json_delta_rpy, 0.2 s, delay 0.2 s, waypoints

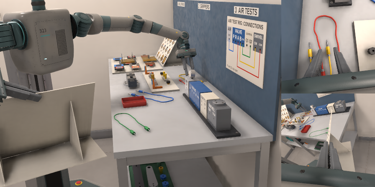R 524 -423 1163, 14 86 -49, 76 -41 -50, 3. L 454 806 929, 37 -34 -86, -68 -74 0, 34. Base. Camera 1332 -977 1450, -56 77 -31, 82 57 -6

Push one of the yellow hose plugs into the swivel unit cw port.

{"right": {"position": {"x": -0.3, "y": -1.0, "z": -0.1}, "rotation": {"roll": 0.3, "pitch": 0.3, "yaw": 0.8}, "grip": 0.00}, "left": {"position": {"x": 7.7, "y": -5.6, "z": -16.6}}}
